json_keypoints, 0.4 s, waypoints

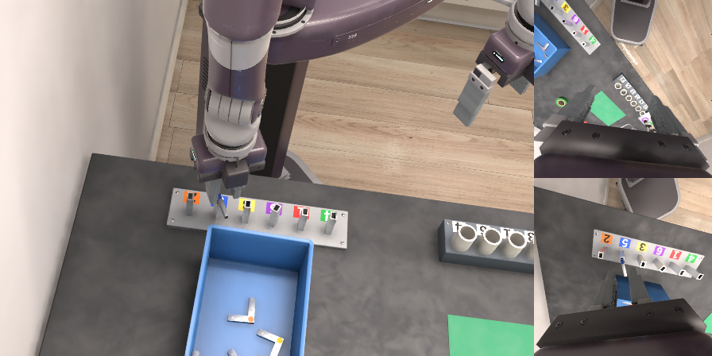R 184 -330 112, -1 0 -100, 30 95 0, 24. L 350 -27 317, 0 0 -100, 0 100 0, 94. Camera 625 -706 1050, -38 40 -84, 58 80 12
{"right": {"points": [184.5, -330.8, 232.4, 177.1, -351.5, 112.4, 190.4, -309.2, 112.4]}, "left": {"points": [350.2, -27.5, 436.8, 350.2, 29.7, 316.9, 350.1, -84.3, 316.7]}}

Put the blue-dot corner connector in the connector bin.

{"right": {"points": [185.6, -328.8, 226.5, 178.5, -350.2, 106.5, 191.9, -307.9, 106.4]}, "left": {"points": [349.7, -27.3, 436.9, 349.7, 29.8, 317.0, 349.7, -84.2, 316.8]}}
